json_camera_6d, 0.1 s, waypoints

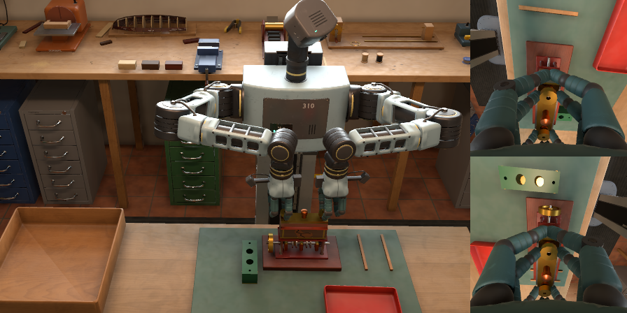R 119 151 1478, 0 81 59, -7 -59 81, 0, tips 19 -7 127, 19 4 126, -19 18 131, -19 -17 131. L 259 151 1478, 0 81 58, 7 58 -81, 0, tips 19 7 127, 19 -4 126, -19 -18 131, -19 17 130. Base. Camera 2026, 0 -81 -59
{"right": {"position": [0.119, 0.151, 1.478], "rotation": [-0.998, 0.044, -0.055, -0.070, -0.589, 0.805], "gripper": 0.000, "thumb": [0.019, -0.007, 0.127], "index": [0.019, 0.004, 0.126], "middle": [-0.019, 0.018, 0.131], "ring": [-0.019, -0.017, 0.131]}, "left": {"position": [0.259, 0.151, 1.478], "rotation": [0.998, -0.041, 0.054, 0.068, 0.579, -0.813], "gripper": 0.000, "thumb": [0.019, 0.007, 0.127], "index": [0.019, -0.004, 0.126], "middle": [-0.019, -0.018, 0.131], "ring": [-0.019, 0.017, 0.130]}, "base": [0.000, 0.000, 0.000]}

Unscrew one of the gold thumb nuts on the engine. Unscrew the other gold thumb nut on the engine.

{"right": {"position": [0.123, 0.157, 1.469], "rotation": [-0.766, 0.377, -0.521, -0.643, -0.446, 0.622], "gripper": 0.000, "thumb": [0.019, -0.008, 0.128], "index": [0.019, 0.004, 0.125], "middle": [-0.019, 0.004, 0.126], "ring": [-0.019, -0.003, 0.126]}, "left": {"position": [0.255, 0.145, 1.486], "rotation": [0.762, -0.384, 0.522, 0.648, 0.447, -0.617], "gripper": 0.000, "thumb": [0.019, 0.013, 0.129], "index": [0.019, -0.011, 0.128], "middle": [-0.019, -0.010, 0.128], "ring": [-0.019, 0.009, 0.127]}, "base": [0.000, 0.001, 0.001]}
